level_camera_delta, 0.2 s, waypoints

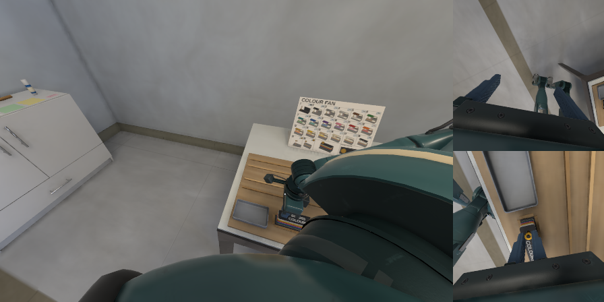R 209 519 264, 1 100 0, 31 0 95, 15. L -493 212 33, 0 100 0, 82 0 57, 110. Base. Head -35 41. Camera 612, 0 66 75, 100 0 0

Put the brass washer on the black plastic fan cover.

R500505500500499500498 B500500500
